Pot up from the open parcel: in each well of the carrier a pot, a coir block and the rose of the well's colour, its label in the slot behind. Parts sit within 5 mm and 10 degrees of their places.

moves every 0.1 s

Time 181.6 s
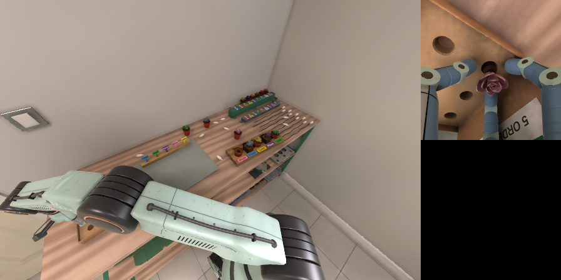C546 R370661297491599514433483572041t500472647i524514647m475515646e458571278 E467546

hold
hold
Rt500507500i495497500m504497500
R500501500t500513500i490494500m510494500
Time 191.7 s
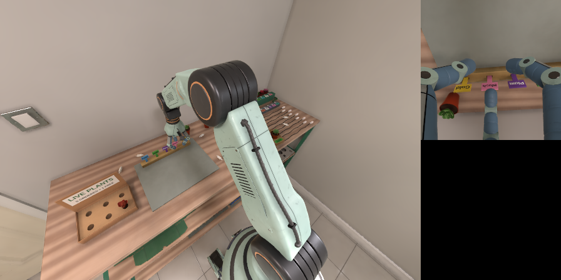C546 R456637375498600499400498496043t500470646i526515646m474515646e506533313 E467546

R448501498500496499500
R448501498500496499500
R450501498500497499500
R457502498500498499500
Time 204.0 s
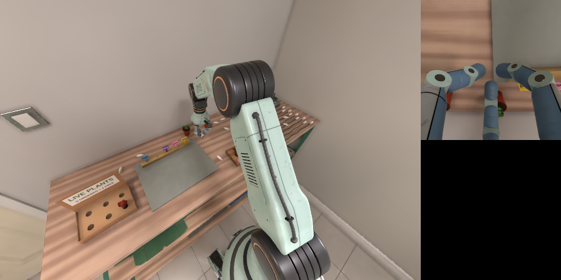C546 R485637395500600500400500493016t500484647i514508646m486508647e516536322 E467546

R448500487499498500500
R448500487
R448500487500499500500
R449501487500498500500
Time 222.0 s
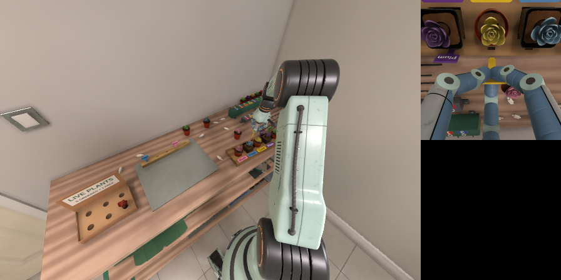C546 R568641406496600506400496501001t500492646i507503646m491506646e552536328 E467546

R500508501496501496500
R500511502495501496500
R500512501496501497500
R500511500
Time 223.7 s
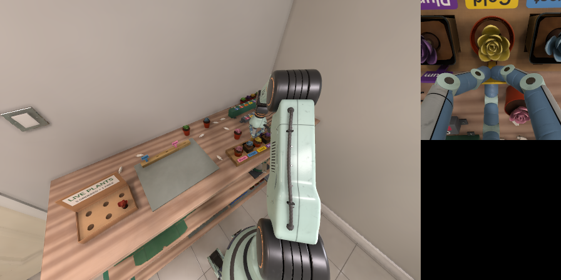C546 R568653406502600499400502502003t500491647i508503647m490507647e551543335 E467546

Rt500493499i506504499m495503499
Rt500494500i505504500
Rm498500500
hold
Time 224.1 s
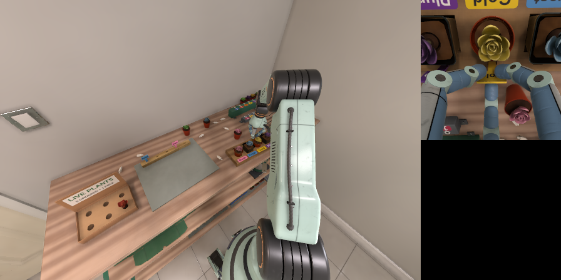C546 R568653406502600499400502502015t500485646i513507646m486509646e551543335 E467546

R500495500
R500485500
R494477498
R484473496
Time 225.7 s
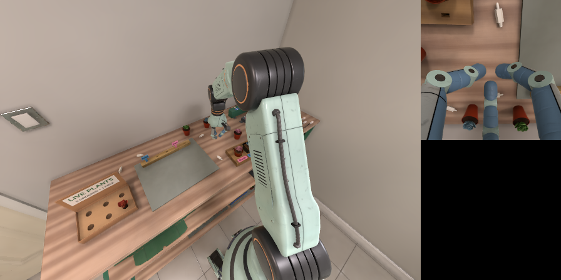C546 R510637391502600500400502498016t500484646i513508646m486508647e525529318 E467546

R450500487499498501500
R450500487500498501500
R450500487
R450500487500499501500
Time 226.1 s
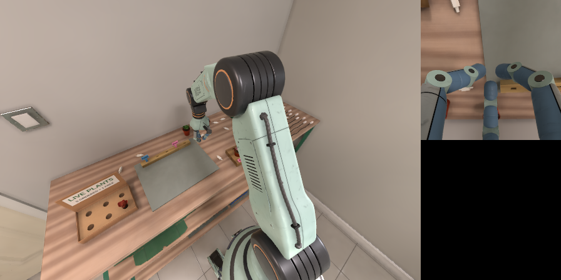C546 R485637384502600500400502495016t500484646i513508646m486508647e517530316 E467546

R450500487500498501500
R450500487
R451500487499499501500
R450501487499499501500
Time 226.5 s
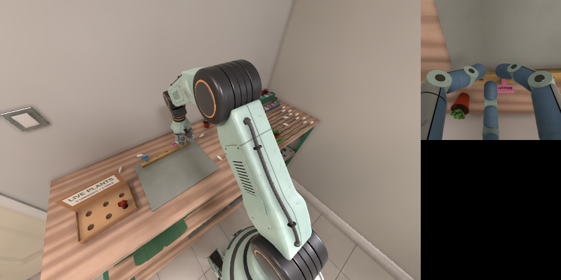C546 R466637379502600500400502493016t500484646i513508646m486508647e507534315 E467546

R449500487500499501500
R449500487500499501500
R450500487500499501500
R450501487500498501500
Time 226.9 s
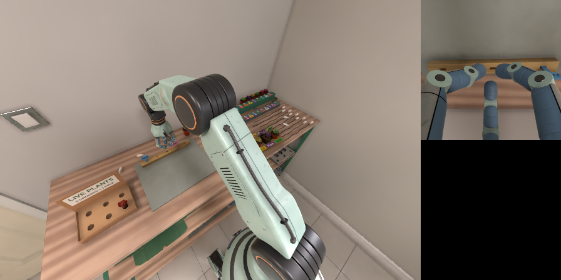C546 R441637372501600499400501492016t500484646i513508646m486508647e496541315 E467546

R450501487
R451501487
R455502488
R462503490500499501500
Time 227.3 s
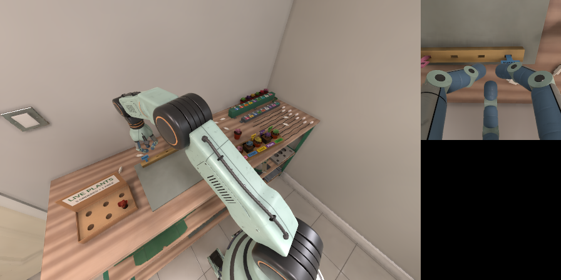C546 R422638367501600499400501490016t500484646i513508646m486508647e485552314 E467546

R473506493
R486511497
R495511499500500500500
hold
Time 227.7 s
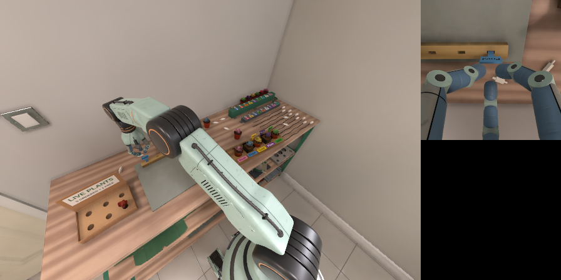C546 R412642364501600499401501490016t500484646i513508646m486508647e480558314 E467546

hold
hold
R501508500t500496500i504502500m497502500
R501516500
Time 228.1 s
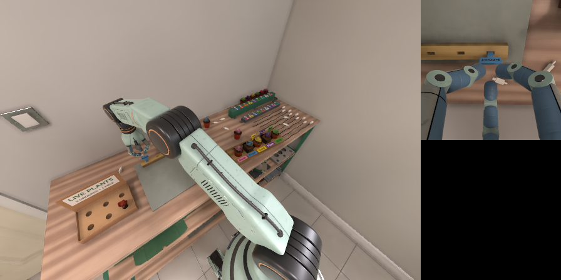C546 R413643364501600499401501490017t500484646i514508646m485508647e480559314 E467546

R500521501
R500521501
R500519500
R500514500
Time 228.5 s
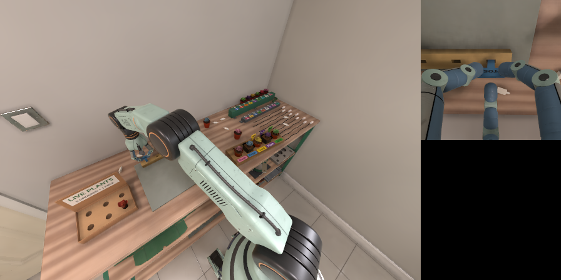C546 R413651364501600499401501490023t500480646i517510646m483510647e478562315 E467546

R500507500
R500502500
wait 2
Rt500505500i496498500m504498500
hold
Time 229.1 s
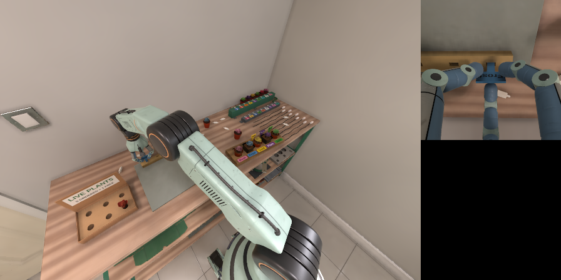C546 R413654364501600499401501490022t500481647i517509646m483509647e478563315 E467546

Rt500505500m504498500
Rt500505500i496498500m505497500
Rt500505500i496498500
Rt500505500m505497500
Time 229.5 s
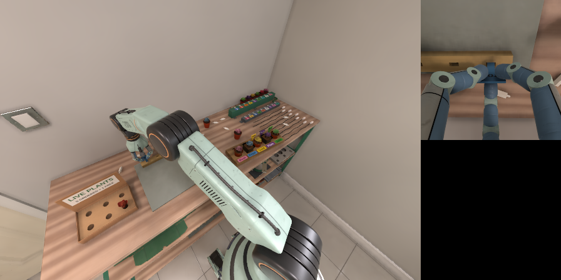C546 R413654364501600499401501490010t500488647i512507646m489507647e478563315 E467546

Rt500505500i496498500m505497500
Rt500505500i496498500m501499500
Rt500499500i496498500m500500499
R500501500i495497500
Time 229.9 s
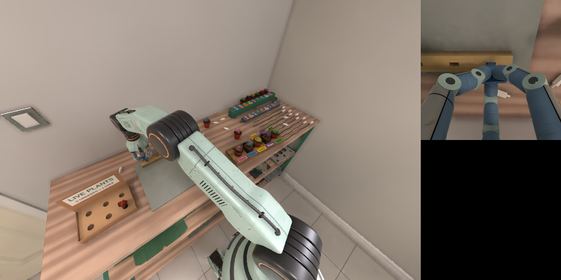C546 R413654364501600499401501490004t500492647i509505647m490506648e478563315 E467546

Ri495497500
Rt500504499i497499498m505497498
Rt500508497i494497495m509495496
Rt500509496i493496494m511494495
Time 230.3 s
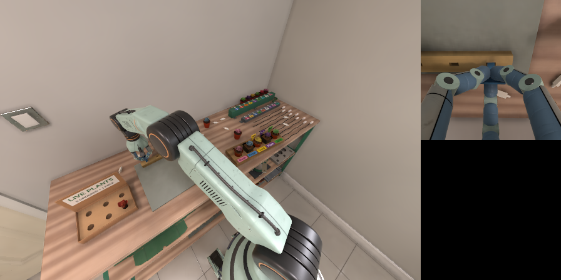C546 R413654364501600499401501490002t500492647i507503647m490506647e478563315 E467546

R500494500
R500484500
R502474500m509494495
R506465501
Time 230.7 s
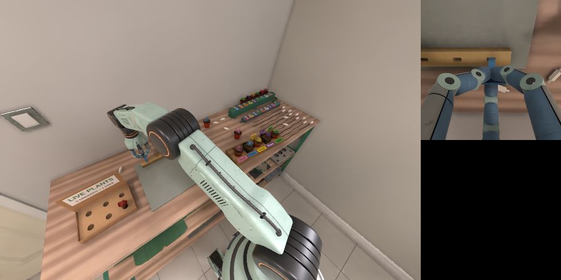C546 R413647365501600499401501490001t500493646i507503646m491506647e479560314 E467546

R516462503
R529464506501501500500
R540471509
R546479510500501500500
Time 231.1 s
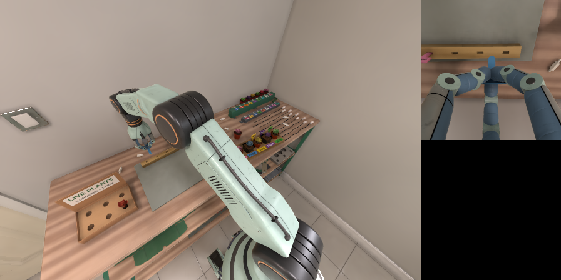C546 R424632367500600500400500490001t500493646i507503646m491506647e488546313 E467546

R550485511500501500500
R551490512501501500500
R551495512501501500500
R551498511500501500500
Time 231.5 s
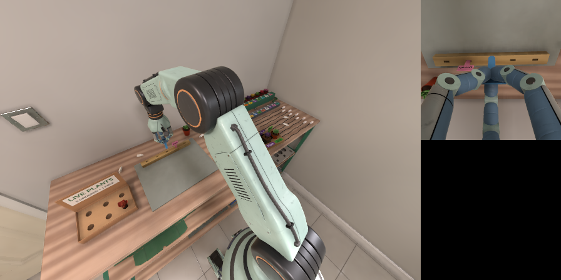C546 R444628372499600501400499492001t500493646i507503646m491506647e502534311 E467546

R551499511500501500500
R552499512501502500500
R552500512
R551500511501501500500
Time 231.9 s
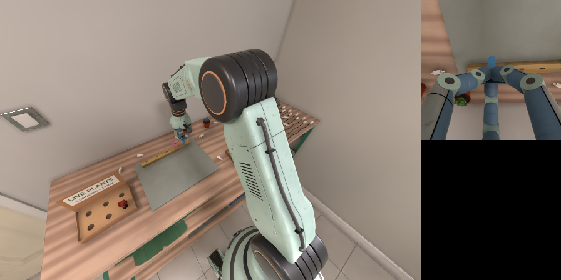C546 R469627378498600502400498494001t500493646i507503646m491506647e513527310 E467546

R551500512501501500500
R551500512501501500500
R551500511501502500500
R552500511
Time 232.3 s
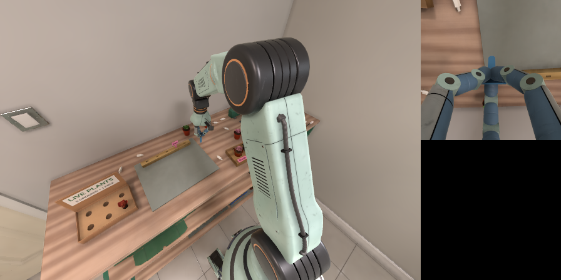C546 R491627383497600504400497496001t500493646i507503646m491506647e523524309 E467546

R552500512501501500500
R552500512501501500500
R552500512
R552500512501502499500
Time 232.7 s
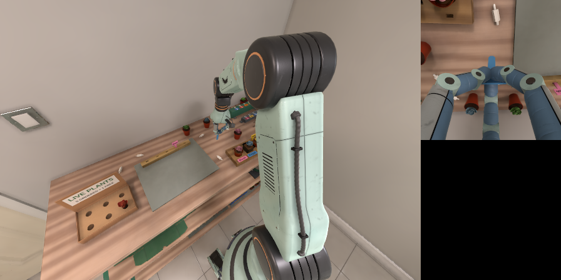C546 R511627388496600504400496497001t500493646i507503646m491506647e531522310 E467546

R551502512
R551504511501501500500
R551506511
R550509511500501500500
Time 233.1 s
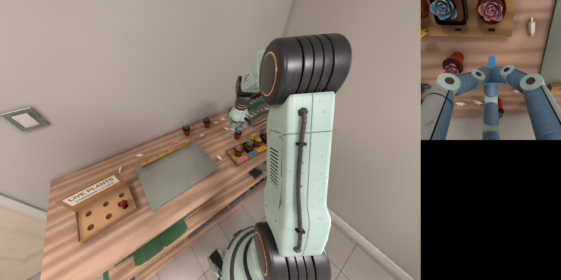C546 R537629393495600506400496499001t500493646i507503646m491506647e538524313 E467546

R544514510
R533519508501501500500
R520520505
R509519502
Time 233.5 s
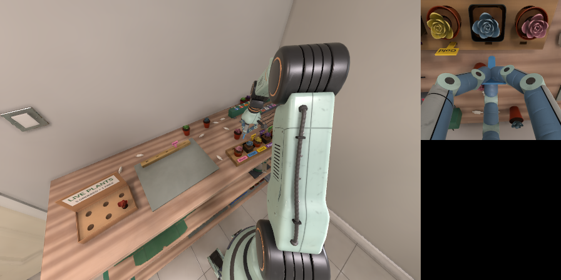C546 R551635397495600506400495500001t500493646i507503646m491506647e544528319 E467546

R502514501
R499506500
hold
R500500500
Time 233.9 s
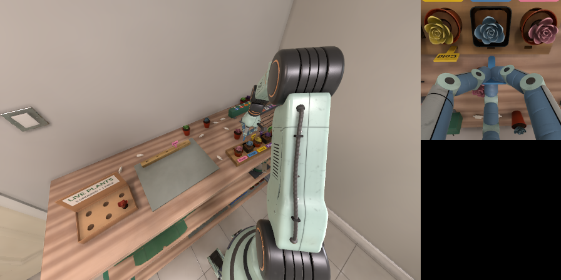C546 R552640397495600506400495500001t500493646i507503646m491506647e544529321 E467546

hold
R500503500499500499500
R499507501498501497500
R499510502497501496500
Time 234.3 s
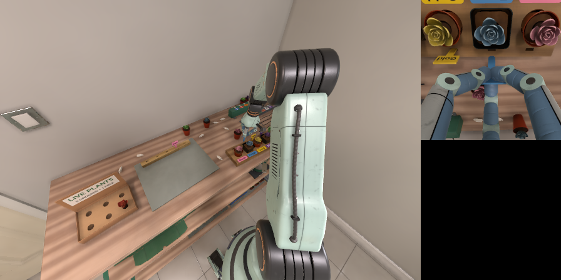C546 R552642397498600504400498501001t500493646i507503646m491506647e544530322 E467546

R499511501496500496500
R499511501497500497500
R500511500
R500511500
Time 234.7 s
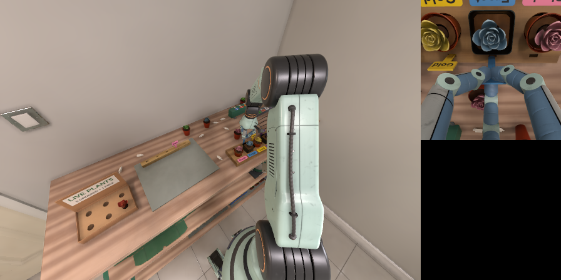C546 R552646398502600501400502501001t500493646i507503646m491506647e543533326 E467546

R500511500
R500511500
R500510500
R500508500
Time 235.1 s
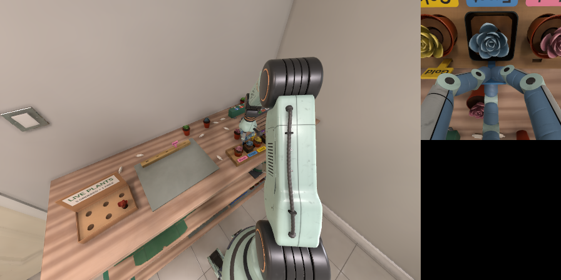C546 R552651397502600501400502501001t500493646i507503646m491506647e543535328 E467546

hold
hold
hold
Rt500503499i496498498m505497498
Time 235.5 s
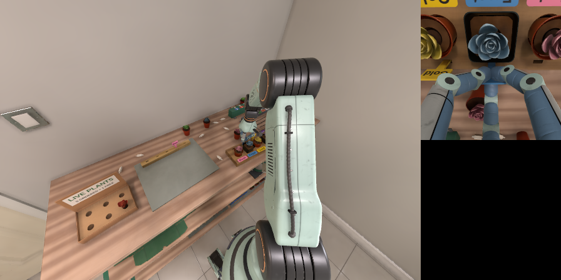C546 R552652398502600501400502501001t500493646i507503646m491506647e543535328 E467546

Rt500499500i499500500m501500500
Rt500498500i502501500m498501500
Rt500496500i504502500m497502500
Rt500494500i506504500m495503499
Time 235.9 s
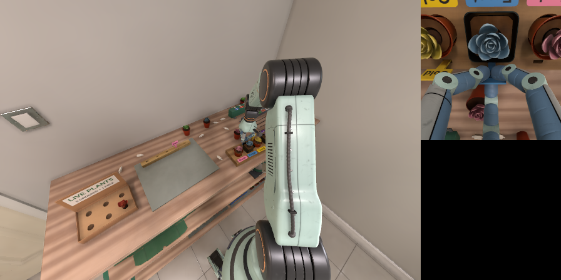C546 R552652398502600501400502501006t500490647i508504646m489507647e543535328 E467546

Rt500494500m495502499
Rm498501500
hold
R500495500i501501500m501499500
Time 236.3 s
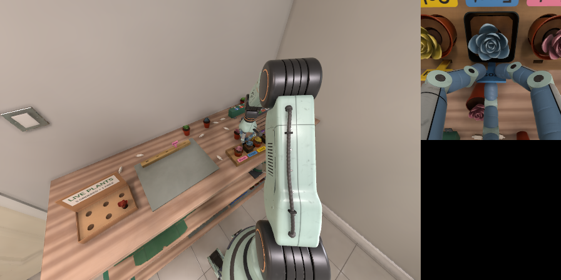C546 R552652398502600501400502501016t500484647i513507646m485509647e543535328 E467546

R500485500
R494477499
R484474498
R471477498500499500500
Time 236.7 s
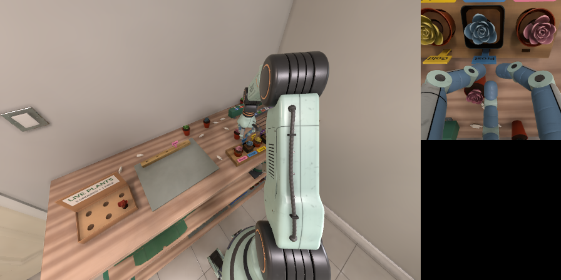C546 R549643397502600501400502501016t500484647i514508646m486508647e541532324 E467546

R458483498
R451489497499498501500
R449494497499498501500
R449496497
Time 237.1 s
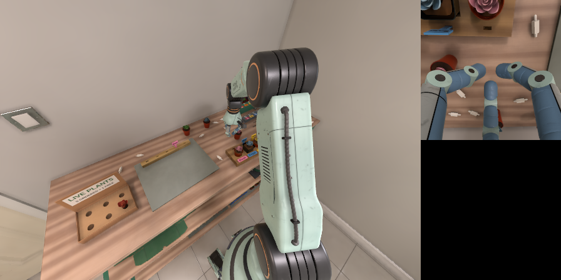C546 R526638396501600501400502499016t500484647i514508646m486508647e534530321 E467546

R448497497500498501500
R449499498
R449500498499498501500
R450500497499498501500
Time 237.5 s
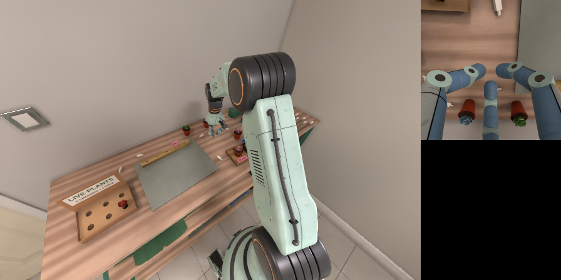C546 R503637394501600500400501496016t500484647i514508646m486508647e525531321 E467546

R449500497500498501500
R448500497500498500500
R449501497499498500500
R449501497499498501500
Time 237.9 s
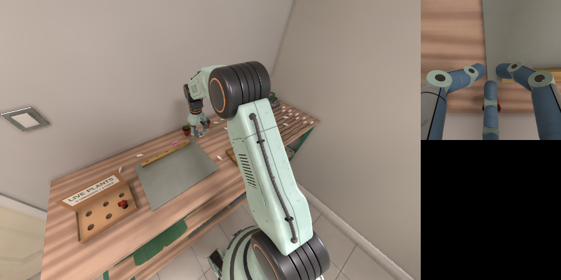C546 R481637393502600499400502493016t500484647i514508646m486508647e515536322 E467546

R449501497500498501500
R450501497500498501500
R450501497
R455501498500499501500
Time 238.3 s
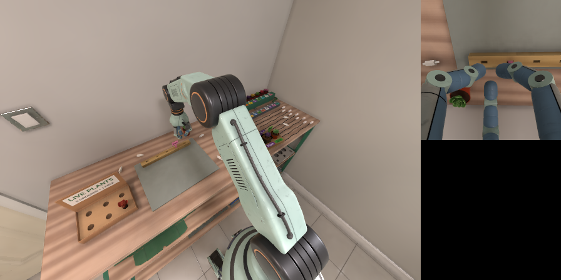C546 R459638391501600499400501491016t500484647i514508646m486508647e505543323 E467546

R461502498
R472506499
R486511499
R495511500
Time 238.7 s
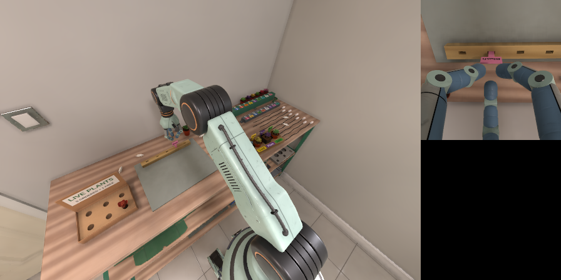C546 R449641391501600499400501490016t500484647i514508646m486508647e498550325 E467546

hold
R500501500
hold
hold
R501508500500499500500t500496500i504502500m497502500
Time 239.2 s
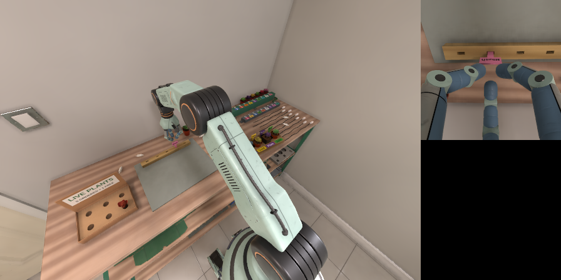C546 R449642391501600499400500490016t500484647i514508646m486508647e498551325 E467546

R501516500
R500521501i503502500
R500522500
R500519500
